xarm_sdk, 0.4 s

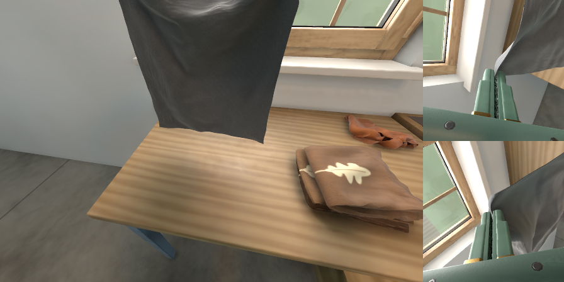R 562 -25 1166, 74 30 -59, -62 -2 -79, 2. L 564 243 1170, 78 -10 -62, -63 0 -78, 2. Base. Head 12 43. Camera 269 17 1134, 72 15 -68, 20 -98 0
right.set_servo_cartesian([561.9, -25.0, 1165.6, -127.1, 9.8, -75.2])
right.set_gripper_position(13)
left.set_servo_cartesian([563.6, 243.3, 1170.4, -128.7, -3.5, -94.4])
left.set_gripper_position(13)
base.move(0.0, 0.0, 0.0)
head.move(11.5, 43.1)

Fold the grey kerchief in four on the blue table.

right.set_servo_cartesian([532.0, -25.7, 1159.1, -130.2, 10.5, -75.7])
right.set_gripper_position(0)
left.set_servo_cartesian([533.4, 246.4, 1163.8, -131.6, -3.8, -94.2])
left.set_gripper_position(0)
